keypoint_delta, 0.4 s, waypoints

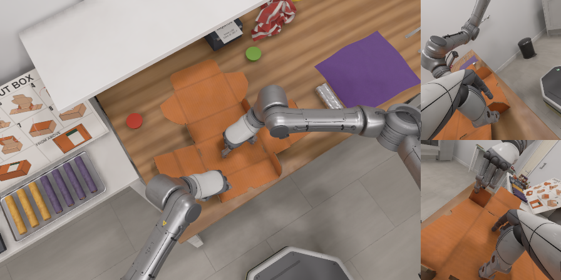R 56 1119 350, 3 100 -6, -91 0 -41, 58, tips 10 0 134, 16 102 135, 7 47 80, -11 44 71. L -14 1071 201, 9 99 4, -91 10 -39, 18, tips 15 -27 134, 17 -75 136, 7 -47 80, -11 -43 71. Base. Camera 1136, -3 95 32, 100 3 0

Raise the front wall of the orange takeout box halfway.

R499512500499498497508500501t500501500i500500501m500500500r500500500 L499507501497501498505500501t500500500i500500500m500500499r501500500 B500500500
